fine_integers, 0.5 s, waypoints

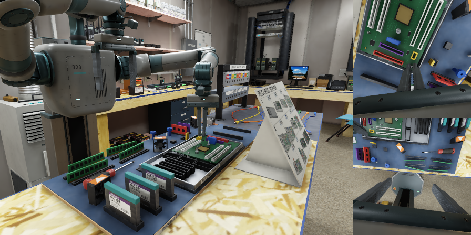R 361 -29 255, 0 0 -100, 0 -100 0, 128. L 539 254 41, 0 0 -100, -82 -57 0, 7. Camera 993 -475 325, -61 75 -24, 78 63 0
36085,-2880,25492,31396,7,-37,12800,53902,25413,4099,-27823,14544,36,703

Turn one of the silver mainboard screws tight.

36094,-2877,25491,31401,5,-31,12800,54007,25422,4235,-29112,11737,8,2203
